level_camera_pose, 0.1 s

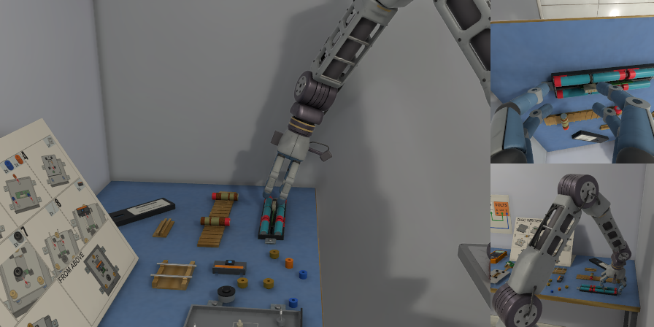R 70 449 1130, -35 93 -8, -11 -13 -99, 72, tips 18 -43 147, 18 45 147, -18 41 146, -18 -41 147. Base. Camera 492, 0 32 95, 100 0 0
R518612533465593492489487401072t500500500i500500500m500500500r500500500 B500500500

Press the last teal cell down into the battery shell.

R517610530465593492489487401070t500500499i500499500m500501500r500499500
